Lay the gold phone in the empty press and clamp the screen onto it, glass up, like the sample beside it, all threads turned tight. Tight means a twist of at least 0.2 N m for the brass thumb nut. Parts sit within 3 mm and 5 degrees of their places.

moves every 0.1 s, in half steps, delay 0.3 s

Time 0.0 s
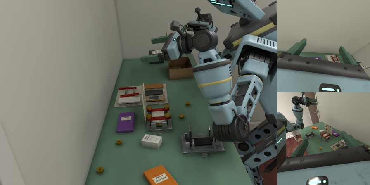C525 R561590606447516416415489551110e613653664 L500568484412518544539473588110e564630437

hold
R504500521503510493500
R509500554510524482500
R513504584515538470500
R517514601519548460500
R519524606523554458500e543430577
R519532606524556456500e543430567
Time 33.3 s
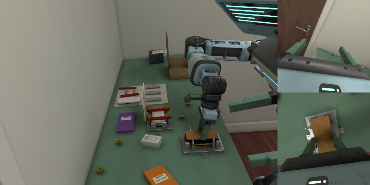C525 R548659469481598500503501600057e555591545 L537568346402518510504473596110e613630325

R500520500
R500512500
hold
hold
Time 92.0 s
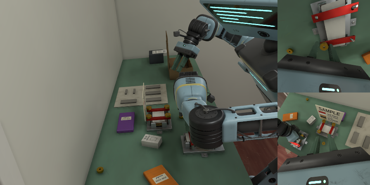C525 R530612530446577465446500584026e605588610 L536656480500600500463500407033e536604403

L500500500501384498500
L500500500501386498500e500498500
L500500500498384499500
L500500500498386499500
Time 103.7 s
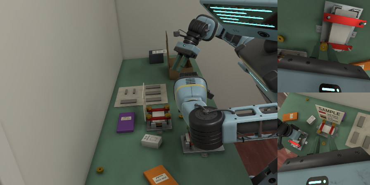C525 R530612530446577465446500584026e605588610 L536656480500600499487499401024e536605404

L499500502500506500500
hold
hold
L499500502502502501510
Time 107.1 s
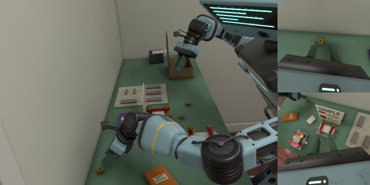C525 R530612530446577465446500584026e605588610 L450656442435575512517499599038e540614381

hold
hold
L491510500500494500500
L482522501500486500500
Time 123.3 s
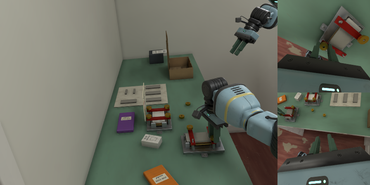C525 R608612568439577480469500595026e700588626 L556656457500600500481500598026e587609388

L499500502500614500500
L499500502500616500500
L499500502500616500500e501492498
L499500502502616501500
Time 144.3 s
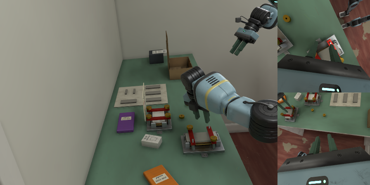C525 R608612568439577480469500595026e700588626 L550649486520595522576500435038e580608409

L470520574527414503500
L472526570525420507500e505542519
L472528564524426510500e505550533
L475530552519438511500
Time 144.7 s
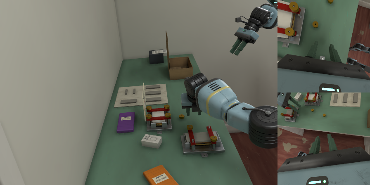C525 R608612568439577480469500595026e700589626 L543652504498587549600500504038e581613410

L481528540513454510500
L490518522508474508500
L497506507503490503500
hold
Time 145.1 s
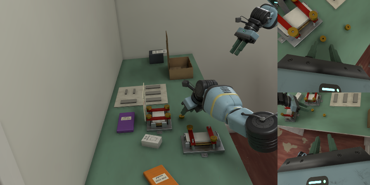C525 R608612568439577480469500595026e700588626 L537659519463577552581500558038e582623418

hold
L486520511500492500500
L473538521500484500500
L480536520500488500500
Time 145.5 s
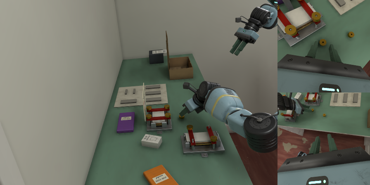C525 R608612568439577480469500595026e700588626 L536661521457575551576500564038e582624419

L490518509500496500482
L497506501
hold
hold
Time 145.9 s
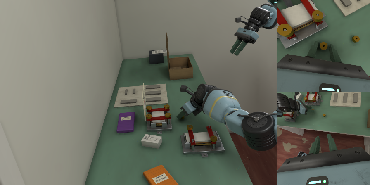C525 R608612569439577480469500595026e700588626 L533666524454575548572500570038e583627425

hold
hold
L500478500
L500452496
L501432472499498502500
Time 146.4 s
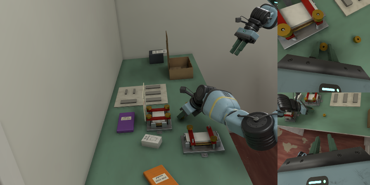C525 R608612568439577480469500595026e700588626 L532667524454575548571500570026e583627425

L506430441500496500500
L509440408500494500500
L512456383500494500500e510476391
L515472371500494500500e522478379
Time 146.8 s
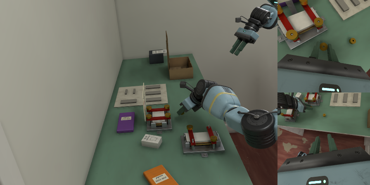C525 R608612569439577480469500595026e700588626 L532658522453575547571500570026e582624423

L514480367500494500500
L516488367501494498500
L514494367499494497500
L515500371498494499500
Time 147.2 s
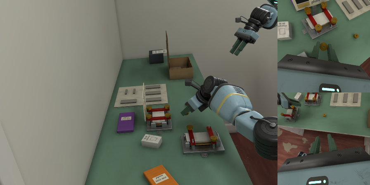C525 R608612568439577480469500595026e700589626 L535648499451574545568501573026e584619401

L514504377500494500500
L513508401e559478425
L508508431500498500500
L503506464
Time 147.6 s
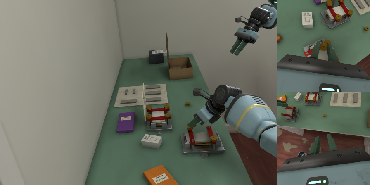C525 R608612568439577480469500595026e700588626 L538646470449575543564500576026e595616377

hold
hold
hold
L485502513
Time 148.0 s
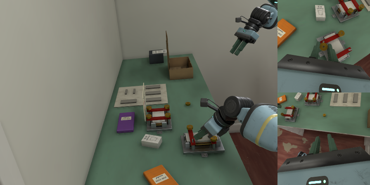C525 R608612568439577480469500595026e700588626 L540648455448575542563500578026e605613364

L474506526
L474508526
L482508516
L492508508
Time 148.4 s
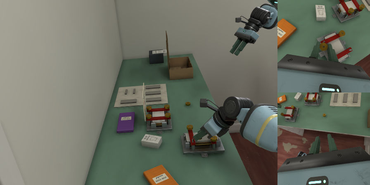C525 R608612568439577480469500595026e700588626 L538648455448575542563500578026e604613365

L499510502
L500512500
L500516500
L500516500
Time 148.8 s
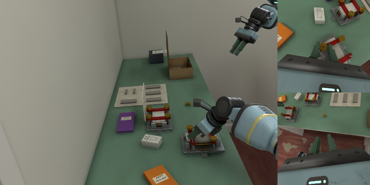C525 R608612568439577480469500595026e700588626 L534650459448575542563500578026e600615369

L500514500
L500508500
hold
hold
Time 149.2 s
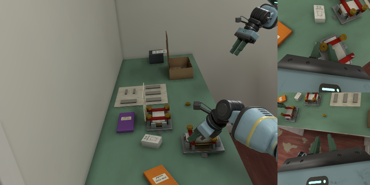C525 R608612568439577480469500595026e700588626 L534653459448575542563500578026e601617369

L502504501498500499511
hold
hold
hold
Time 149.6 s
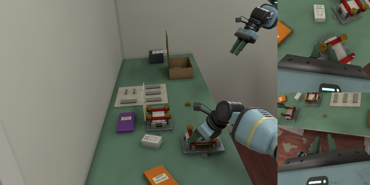C525 R608612568439577480469500595026e700588626 L534654459448574542563500578025e601617369

L498502499492492488500
L499504497478478466500
L501506498469462447500
L503506499469446436500e431474603
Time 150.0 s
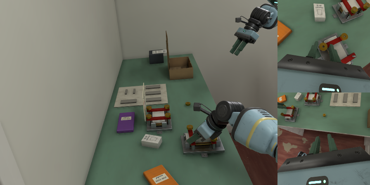C525 R608612568439577480469500595026e700588626 L535654459449576541562500578036e600617370

L505504498476430435500
L506502496485416439500
L505502498494404454500
L503500499501394478500
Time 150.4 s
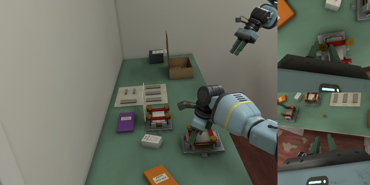C525 R608612569439577480469500595026e700588626 L535655459476596510534499594036e589614385

L501500498500388496500
L501502498500386500500
L499502502500384500500
L499500502500384500500e499500502
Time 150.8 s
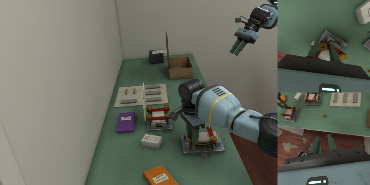C525 R608612569439577480469500595026e700588626 L535655458500600500461500592036e583613399

L500500500500384500500
L501500498500384500500
L501500498500410500500
L500500500500454500500
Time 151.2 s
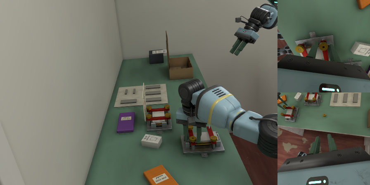C525 R608612569439577480469500595026e700588626 L535655459500600500405500531036e583614400

hold
hold
hold
L500498500500548500484e498490499
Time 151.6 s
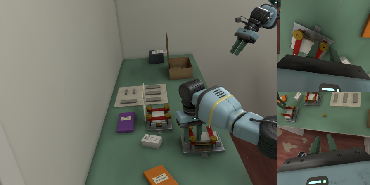C525 R608612568439577480469500595026e700588626 L536656458500600500402500479036e584615400

L500496500500596500500e499474493
L500496500500614500500
L500498500500614500500
L498500499500614500500
